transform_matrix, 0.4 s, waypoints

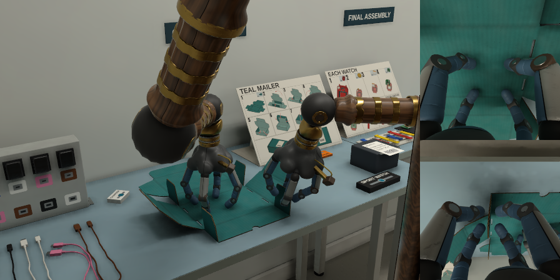R 491 -116 59, 34 4 -94, 65 71 27, 36, tips 0 -28 179, 28 0 179, 0 28 179, -27 0 179. L 633 45 21, 0 0 -100, -71 70 0, 79, tips 0 50 179, 49 1 179, 0 -49 179, -50 0 179. Base. Camera -293 558 590, 82 -46 -34, -50 -87 -4
right matrix: -0.675 0.652 0.344 0.491 0.704 0.709 0.037 -0.116 -0.220 0.267 -0.938 0.059; gripper: 0.036; thumb: 0.000 -0.028 0.179; index: 0.028 0.000 0.179; middle: 0.000 0.028 0.179; ring: -0.027 0.000 0.179
left matrix: -0.705 -0.710 0.002 0.633 -0.710 0.705 0.003 0.045 -0.004 0.000 -1.000 0.021; gripper: 0.079; thumb: 0.000 0.050 0.179; index: 0.049 0.001 0.179; middle: 0.000 -0.049 0.179; ring: -0.050 0.000 0.179
base: 0.000 0.000 0.000

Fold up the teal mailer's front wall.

right gripper: 0.025; thumb: 0.000 -0.022 0.179; index: 0.023 0.000 0.179; middle: 0.000 0.023 0.179; ring: -0.022 0.000 0.179
left matrix: -0.703 -0.711 0.003 0.632 -0.711 0.703 0.020 0.046 -0.017 0.012 -1.000 0.013; gripper: 0.084; index: 0.051 -0.003 0.181; middle: 0.001 -0.055 0.181
